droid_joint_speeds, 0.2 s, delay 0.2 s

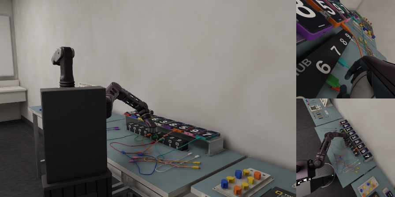R joints 103 25 128 69 17 62 -68, 309 -571 51, 1 -3 -100, -98 -19 0, 6, tips 15 26 90, 15 53 91, 6 37 61, -8 34 53, -18 33 48. Torso joints 650. Base. Camera -1090 165 569, 88 -44 -17, -45 -90 1

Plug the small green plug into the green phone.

[0.17, 0.08, -0.19, 0.13, 0.32, 0.61, 0.64, 0.89, -0.002, 0.006, 0.000, 0.000, 0.000, 0.000, 0.000, 0.000, 0.000, 0.000, 0.000, 0.000, 0.000, 0.000, 0.000, 0.000, 0.000, 0.000, 0.00]
